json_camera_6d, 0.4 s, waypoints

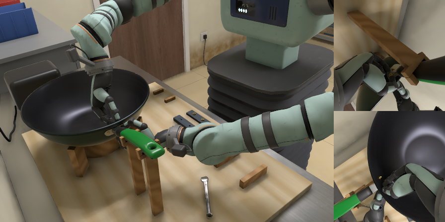R -116 22 668, 60 73 -33, -42 64 65, 1, tips 12 33 103, 18 43 104, 3 48 104. L -105 36 666, -81 -58 -4, 49 -65 -58, 7, tips 15 -26 90, 15 -53 92, 6 -37 62. Base. Camera 1397, -7 -83 -56
{"right": {"position": [-0.116, 0.022, 0.668], "rotation": [-0.682, 0.246, -0.689, -0.423, 0.636, 0.646], "gripper": 0.001, "thumb": [0.012, 0.033, 0.103], "index": [0.018, 0.043, 0.104], "middle": [0.003, 0.048, 0.104]}, "left": {"position": [-0.105, 0.036, 0.666], "rotation": [-0.309, 0.487, -0.817, 0.494, -0.651, -0.576], "gripper": 0.007, "thumb": [0.015, -0.026, 0.090], "index": [0.015, -0.053, 0.092], "middle": [0.006, -0.037, 0.062]}, "base": [0.000, 0.000, 0.000]}

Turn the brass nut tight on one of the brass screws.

{"right": {"position": [-0.115, 0.023, 0.667], "rotation": [-0.681, 0.246, -0.690, -0.423, 0.636, 0.645], "gripper": 0.000, "thumb": [0.013, 0.036, 0.105], "index": [0.017, 0.046, 0.104], "middle": [0.003, 0.048, 0.104]}, "left": {"position": [-0.105, 0.037, 0.664], "rotation": [-0.348, 0.670, -0.656, 0.295, -0.586, -0.755], "gripper": 0.006, "thumb": [0.015, -0.026, 0.090], "index": [0.015, -0.053, 0.092], "middle": [0.006, -0.037, 0.062]}, "base": [0.000, 0.000, 0.000]}
